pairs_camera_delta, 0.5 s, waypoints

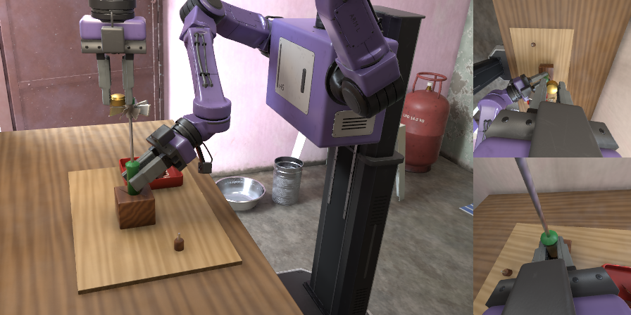R -200 42 907, -71 64 -29, -61 -36 71, 21. L -193 -100 757, -5 91 41, -98 3 -19, 24. Base. Camera 521, 5 -91 -41

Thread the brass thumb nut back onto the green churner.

R: position x=+1 y=-1 z=+0 rotation rx=-0.1 ry=+0.0 rz=-0.5 grip=-21 | L: position x=+0 y=-27 z=+40 rotation rx=+2.1 ry=-31.2 rz=-14.5 grip=-24 | base forward=+0 left=+0 turn_left=+0.0
